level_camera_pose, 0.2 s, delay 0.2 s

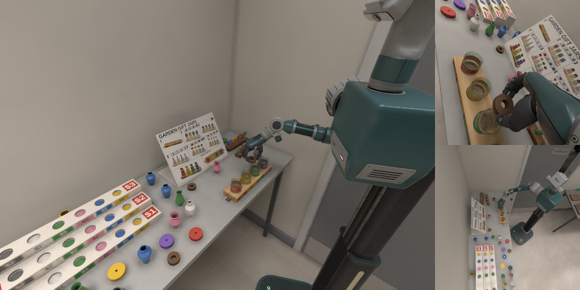R 204 640 910, -1 100 0, -100 -1 -5, 40, tips 15 19 124, 24 73 126, 6 74 125, -10 42 56, -22 42 51. Base. Camera 780, 2 53 85, 100 -3 0
R551660478499600500400499495040t500500500i500500500m500500500r500500500l500500500 B500500500

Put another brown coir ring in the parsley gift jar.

R558665479500600499400500494025t501514498i499492498m500494499l501500500
